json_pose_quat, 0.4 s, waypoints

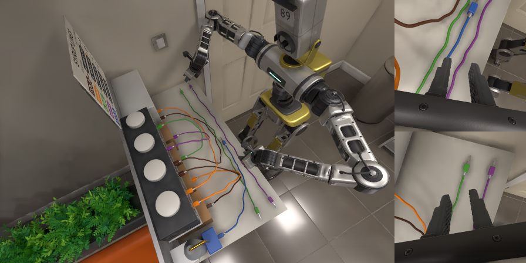R 389 -387 1045, 25 -47 -85, -88 -47 0, 27. L 372 161 947, 11 -55 -83, -98 -18 -1, 27. Base. Camera 660 432 1821, -16 -50 -85, -88 47 -12
{"right": {"position": [0.389, -0.387, 1.045], "rotation": [0.141, 0.824, -0.496, 0.235], "gripper": 0.027}, "left": {"position": [0.372, 0.161, 0.947], "rotation": [0.186, 0.734, -0.613, 0.227], "gripper": 0.027}, "base": [0.000, 0.000, 0.000]}

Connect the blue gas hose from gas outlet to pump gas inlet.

{"right": {"position": [0.390, -0.397, 1.047], "rotation": [0.140, 0.826, -0.493, 0.236]}, "left": {"position": [0.390, 0.042, 0.913], "rotation": [0.221, 0.643, -0.704, 0.205]}, "base": [0.000, 0.000, -0.001]}
